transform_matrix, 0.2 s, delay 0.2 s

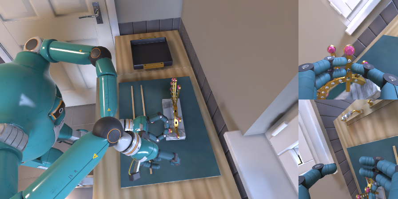R 598 -350 260, 62 -15 -77, -73 26 -64, 40, tips 0 -29 129, 12 28 131, -12 28 130. L 639 -176 156, 99 -4 -16, -16 -63 -76, 7, tips 0 13 130, 12 -10 131, -12 -11 131. Base. Camera 538 -531 853, 4 59 -81, 100 -10 -2
right matrix: -0.292 -0.726 0.622 0.598 -0.955 0.258 -0.147 -0.350 -0.054 -0.637 -0.769 0.260; gripper: 0.040; thumb: 0.000 -0.029 0.129; index: 0.012 0.028 0.131; middle: -0.012 0.028 0.130
left matrix: 0.070 -0.155 0.985 0.639 -0.777 -0.628 -0.043 -0.176 0.625 -0.763 -0.165 0.156; gripper: 0.007; thumb: 0.000 0.013 0.130; index: 0.012 -0.010 0.131; middle: -0.012 -0.011 0.131
base: 0.000 0.000 0.000

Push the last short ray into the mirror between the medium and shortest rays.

right matrix: -0.291 -0.726 0.623 0.598 -0.955 0.258 -0.146 -0.350 -0.055 -0.638 -0.768 0.260; index: 0.012 0.028 0.130
left matrix: -0.035 -0.041 0.999 0.679 -0.824 -0.564 -0.052 -0.196 0.566 -0.825 -0.014 0.153; gripper: 0.000; thumb: 0.000 0.004 0.125; index: 0.012 -0.003 0.127; middle: -0.012 -0.004 0.128
